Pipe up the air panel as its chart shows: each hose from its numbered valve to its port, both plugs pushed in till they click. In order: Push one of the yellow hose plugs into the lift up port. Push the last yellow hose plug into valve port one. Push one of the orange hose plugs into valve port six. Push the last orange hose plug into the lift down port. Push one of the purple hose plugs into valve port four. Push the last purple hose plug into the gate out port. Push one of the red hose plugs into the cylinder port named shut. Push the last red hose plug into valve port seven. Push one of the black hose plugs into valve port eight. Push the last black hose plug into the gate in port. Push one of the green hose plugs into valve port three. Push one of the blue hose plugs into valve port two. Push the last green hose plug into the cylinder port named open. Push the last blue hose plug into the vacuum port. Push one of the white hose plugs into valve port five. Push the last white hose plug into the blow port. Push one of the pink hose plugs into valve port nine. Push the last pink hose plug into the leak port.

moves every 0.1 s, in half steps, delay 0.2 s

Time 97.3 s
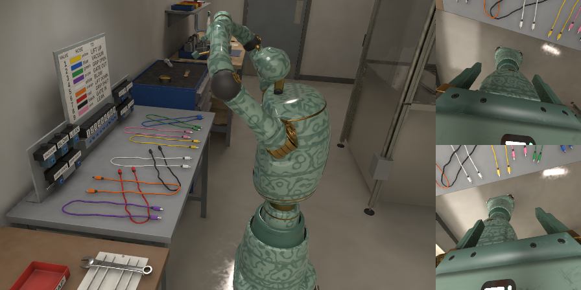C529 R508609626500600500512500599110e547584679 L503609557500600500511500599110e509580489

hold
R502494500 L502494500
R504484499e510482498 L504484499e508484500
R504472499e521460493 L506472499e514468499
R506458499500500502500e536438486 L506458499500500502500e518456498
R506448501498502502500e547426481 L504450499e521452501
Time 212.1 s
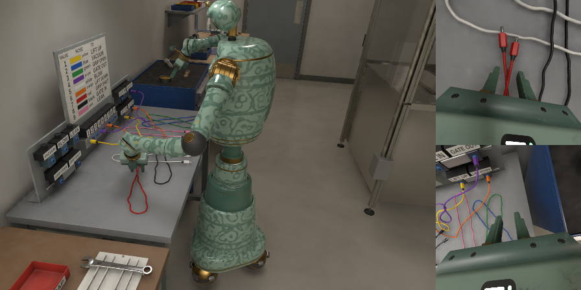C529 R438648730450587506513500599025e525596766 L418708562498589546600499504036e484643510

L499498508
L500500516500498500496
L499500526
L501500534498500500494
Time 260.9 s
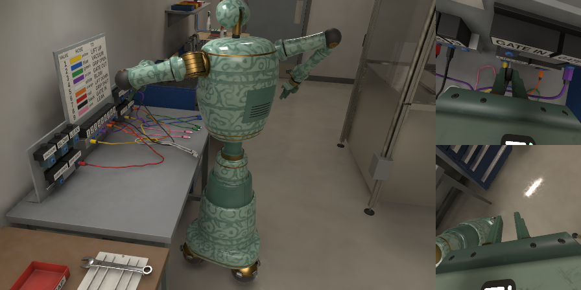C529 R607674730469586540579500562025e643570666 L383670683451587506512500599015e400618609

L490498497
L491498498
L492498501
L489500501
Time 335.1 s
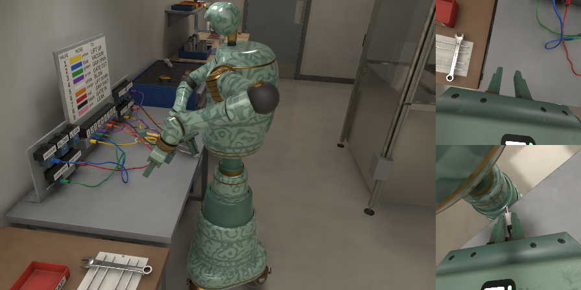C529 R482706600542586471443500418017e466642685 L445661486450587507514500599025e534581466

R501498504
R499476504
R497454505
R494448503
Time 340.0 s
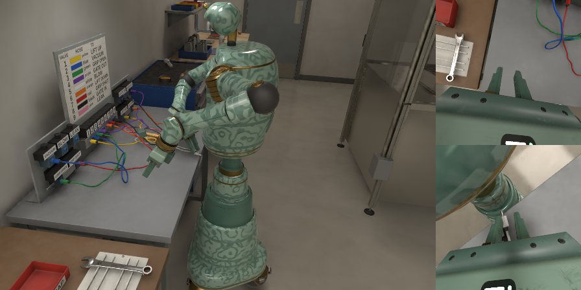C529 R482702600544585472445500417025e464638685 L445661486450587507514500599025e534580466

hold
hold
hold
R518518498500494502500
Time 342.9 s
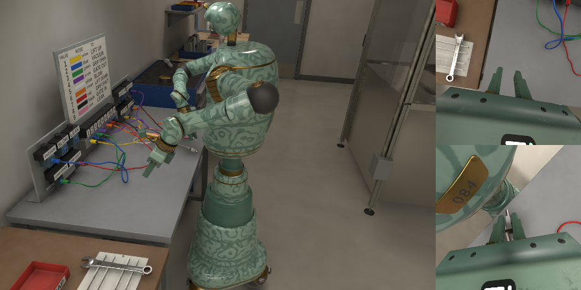C529 R477684603529591471429500429015e460627690 L445661486450587507514500599025e534581466

R394444511521586509500e478422489
R389464511519586505500
R387480514514586502500
R387492514508588501500
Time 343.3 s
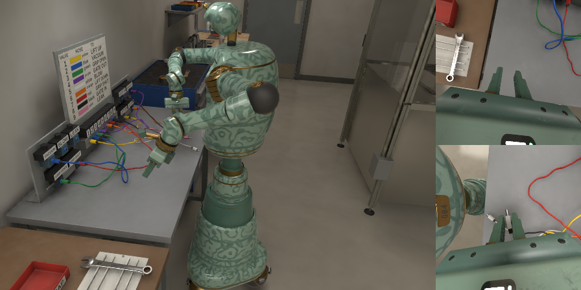C529 R457669605504597477401500483015e453607689 L445661486450587507514500599025e534581466

R389498511502588502500
R386500510497588505500
R384504510491588509500
R383508512488586514500
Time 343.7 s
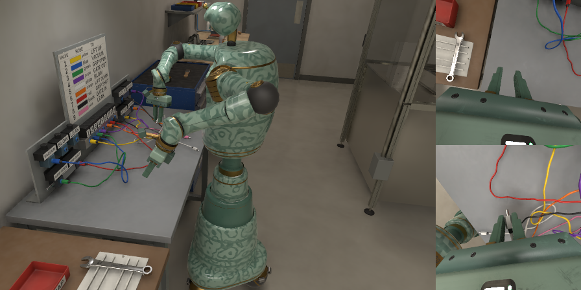C529 R432667607491598483412500547015e451599686 L445661486450587507514500599025e534581466

R379516513487584520500
R375526515487584524500
R379542517492580527500
R383552518496574529500
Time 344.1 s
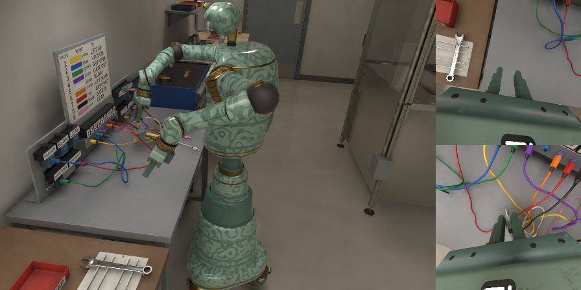C529 R406669609471595487458500591015e450600682 L445661486450587507514500599025e534581466

R399554516498556527500
R417550515499538520500
R439538512500520512500
R457526508501506504500
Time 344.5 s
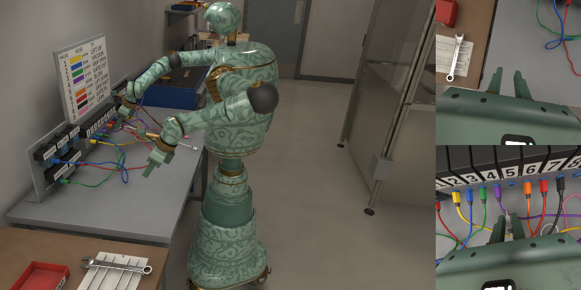C529 R382680613452588503505500600015e448608669 L444661486451587507514500599025e534581466

R476514503
hold
hold
hold
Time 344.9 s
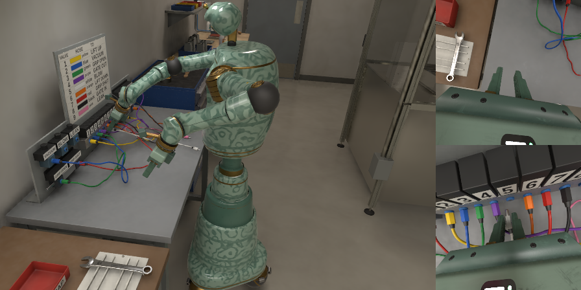C529 R374684614450586505511500599015e448614662 L445661486450587507514500599025e534580466

R497502506
R494504513
R492502515
R490502516
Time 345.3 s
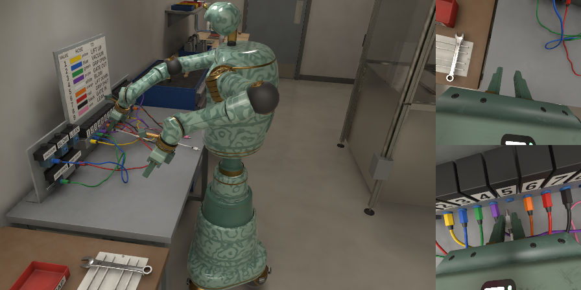C529 R373685615450586505511500599015e448614662 L445661486450587507514500599025e534581466

R489500510
R490500503
R490500501
R490500501
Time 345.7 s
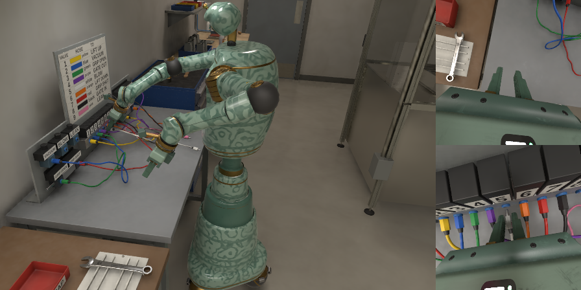C529 R371685618450586505511500599015e448615662 L445661486450587507514500599025e534581466

R488498502
R486498502
R484498502
hold
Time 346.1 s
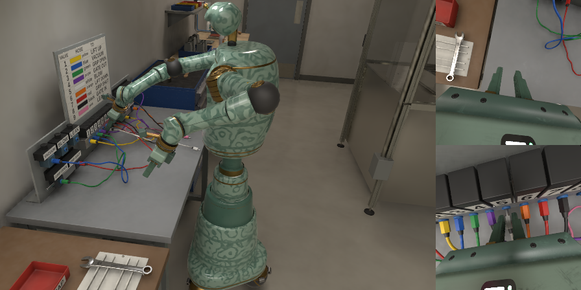C529 R370685618451587505511500599015e448615660 L445661486450586507514500599025e534581466

hold
R492498503
R500498502
R506498499
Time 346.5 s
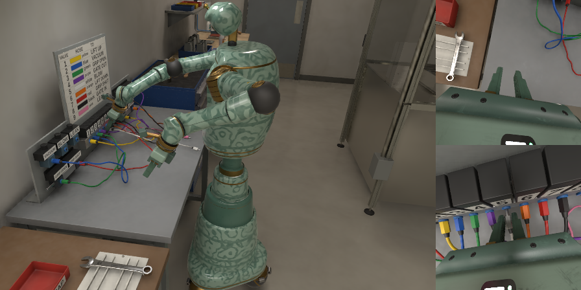C529 R370685618451587505511500599015e448615660 L445661486450586507514500599025e534581466

R514498498500502502500
R519498491
R516500486500504500500
R508500487
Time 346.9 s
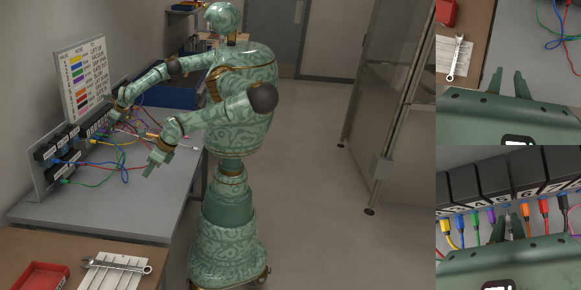C529 R372685617450586506512500599015e448615662 L444661486450587507514500599025e534581466

hold
hold
hold
R499498504
R495498509
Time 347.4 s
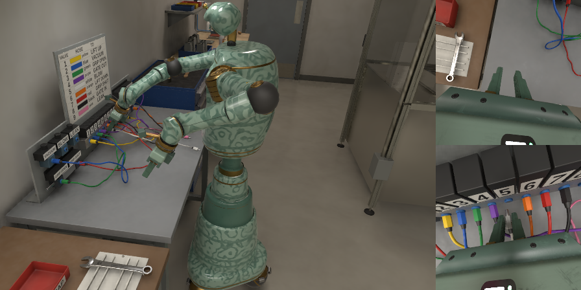C529 R373685615450586507513500599015e448615661 L444661486450587507514500599025e534581466

R491498511
R491498509
R493498507
R492498503
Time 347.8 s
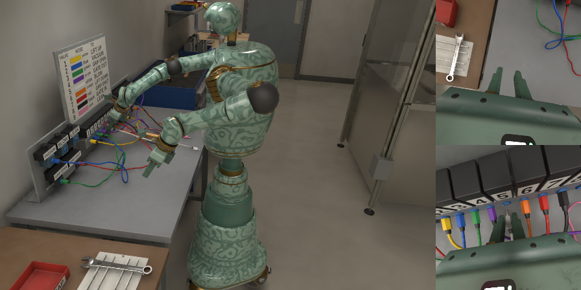C529 R372685617450586506513500599015e448615662 L445661486450587507514500599025e534581466

R492498501
R490500501
R488500502
R490498501
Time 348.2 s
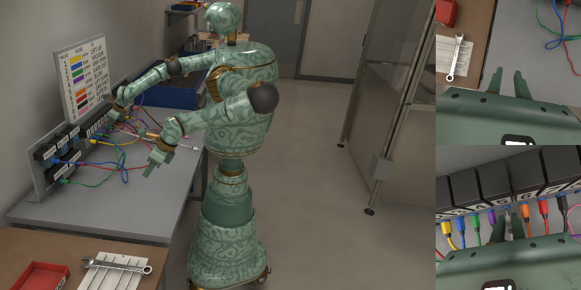C529 R370685618450586506513500599015e448615661 L445661486450587507514500599025e534581466

R492500501
hold
hold
R486498502
R478500503
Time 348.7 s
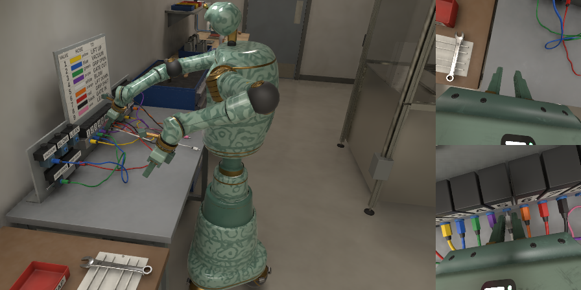C529 R369685618450586507513500599015e448616659 L445661486450587507514500599025e534581466

R474500504
R472500504
R474500504
hold
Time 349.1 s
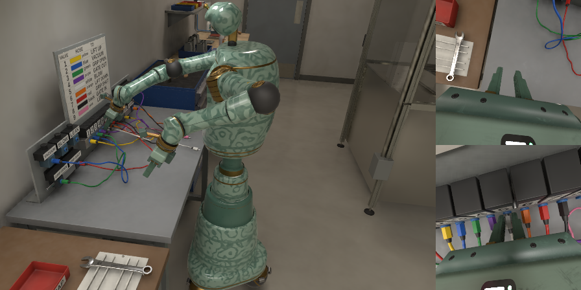C529 R368685618451587507513500599015e449616656 L445661486450586507514500599025e534581466

R490500501
R498500500e498490512
R504498499
R508498499
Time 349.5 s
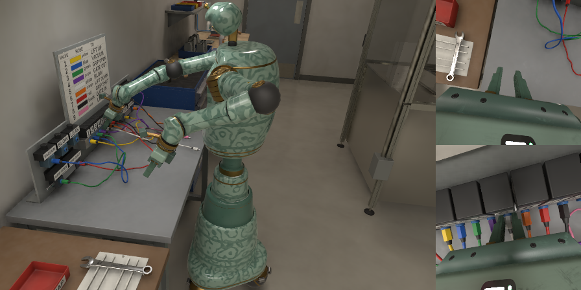C529 R367685618451587507513500599015e449616656 L445661486450586507514500599025e534581466

hold
R508498497
hold
hold
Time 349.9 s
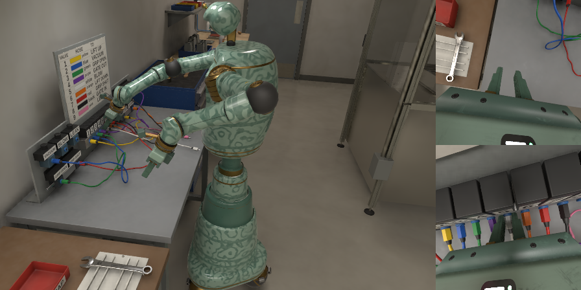C529 R367685618449586507513500599015e448615658 L444661486451587507514500599025e534580466

R508498497500500498510
hold
R508498499
hold
hold
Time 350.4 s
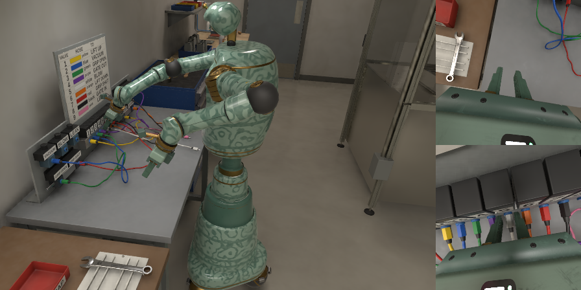C529 R367685618450586506513500599025e448615658 L444661486451587507514500599025e534580466

hold
hold
R518476498 L494506531499514494500
R538456495 L487512566496532486500
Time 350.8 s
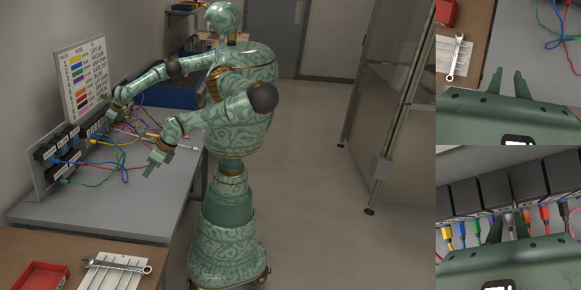C529 R368685618450586507513500599025e448615658 L444661486451587507514500599025e534580466

R564444493 L483518597493550481500e410522474
R585444498500500500500 L485522613490564475500e387540473
R594444525 L492524620486574474500e370556480
R589452558 L500524617483580476500
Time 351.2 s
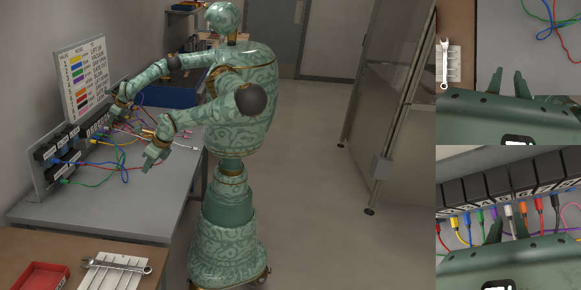C529 R375677617450586506513500599025e447609666 L442664498461591514535500594025e523582462

R577464590 L506522614479582481500
R563474608e546468611 L511520610478582485500
R557482617e558474611 L514520605479586491500
R555486620e567484604 L518520600483588494500
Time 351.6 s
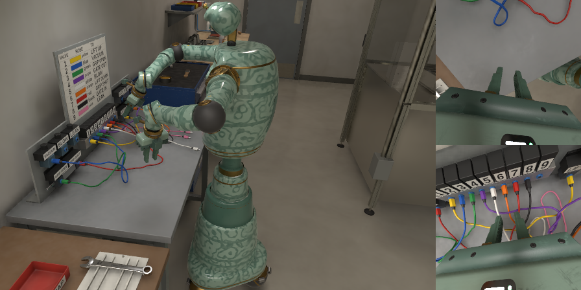C529 R392668624449586506513500599025e452600687 L441668521485597518576500565025e494596461

R555492622502502498500e579490602 L520520600488586498500
R555494622 L522518600490586501500
R557496621 L524518600496586501500
R557496621 L524518602502588500500
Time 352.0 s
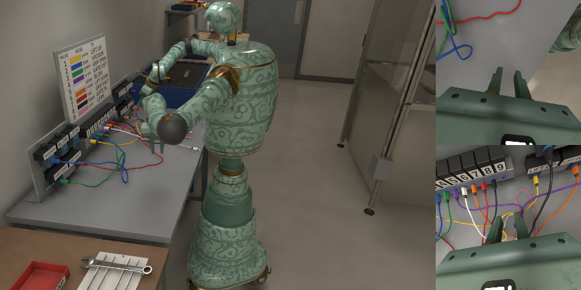C529 R404664649449586506513501599025e466596710 L445673543500600509600499506025e467612473

R557496619 L528518601507586495500
R557496619 L532518601511586492500
R555496618 L536518600512584488500
R555496620 L540520601512584482500
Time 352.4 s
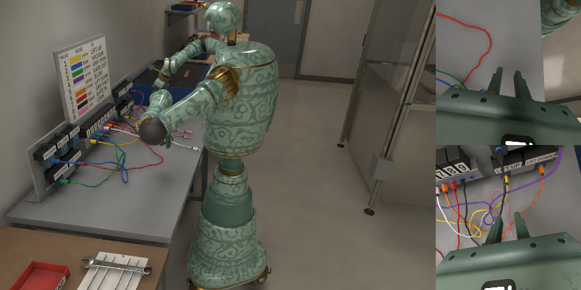C529 R418663678450586507513500599025e490597728 L451678568506600506578499437025e450623492

R557496619500502498500 L548520602509584477500
R555496618 L556518599506582473500
R552496612 L568520600504580469500
R548496602 L574524597500576470500e506534647
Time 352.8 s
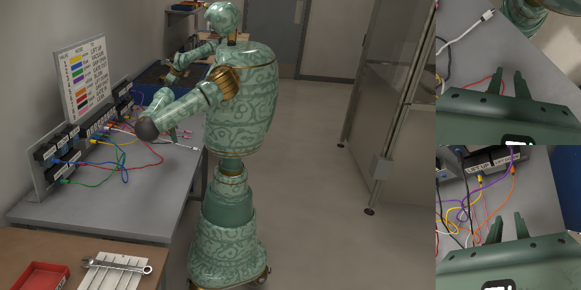C529 R428662700450586507513500599025e517598736 L458681587520598506532499405025e442632515

R542498585 L566532584497564476500e521534636
R531498564 L553540565496548482500
R517498536 L534550542499526490500
L517552522
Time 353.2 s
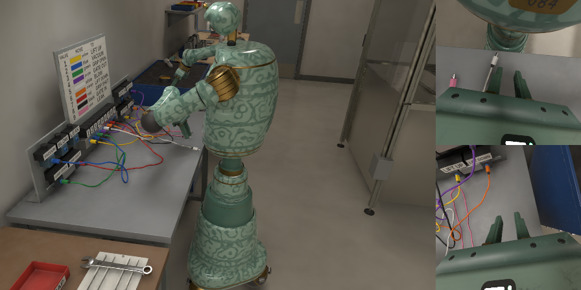C529 R440661725450586507514500599025e536598735 L474687610541590486468499405025e442639546

L507534507
L502512500500498500500
hold
hold
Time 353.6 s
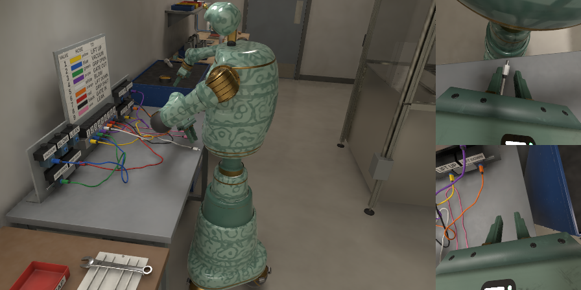C529 R442661730450586507514500599025e539599734 L479696617543588479457500410025e448644556

L504516499500498500500
L510534499499498496500
L510540499
L508538499499500496500
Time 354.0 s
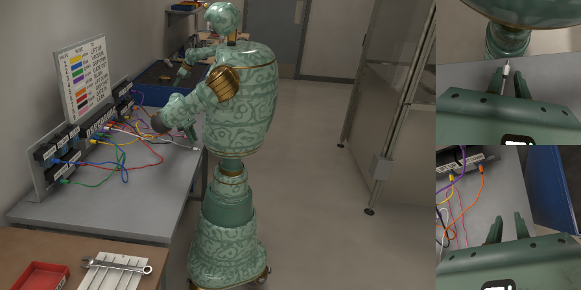C529 R442661730450586507514500599025e539599734 L479697617543588479457500410025e449645556

L504530499
L502522498
L500512498
hold
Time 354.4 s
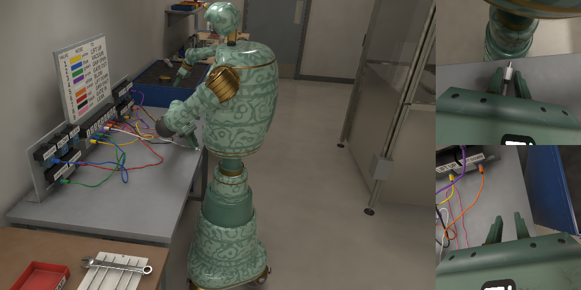C529 R442661730450586507514500599025e539599734 L481706617546586479458500409025e453650556

hold
L500500500500500502474
hold
L500500500500500500500
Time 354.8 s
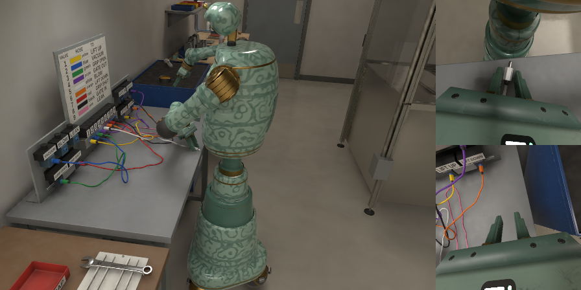C529 R442661730450586507514500599025e539599734 L481708616546586479458501409025e454650556

hold
L500500500
hold
hold
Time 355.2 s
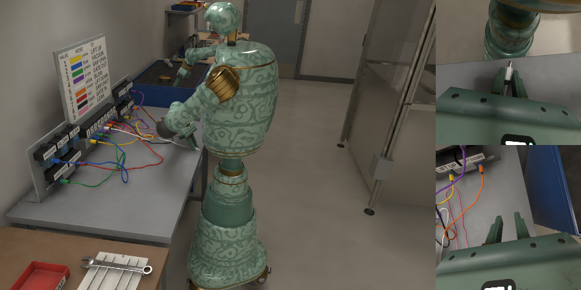C529 R442661730450586507514500599025e539599734 L481708616546586479458500409015e454650556

L500474500
L500446498500498502500
L495420495501488504500
L489404491503474506500e457456468
L480390487503458510500
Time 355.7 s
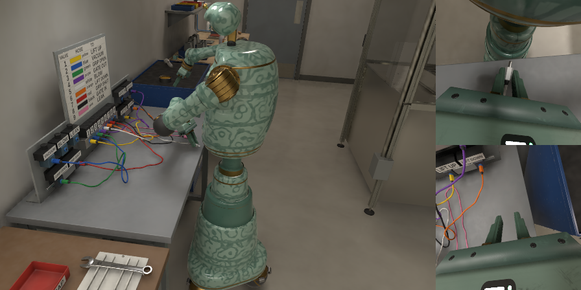C529 R442661730450586507514500599025e539599734 L481700616545587480460500408015e451648555

L471382478504444516500
L459380469502434518500
L450384462499426518500e455410423
Re502506498 L439392452494422517500
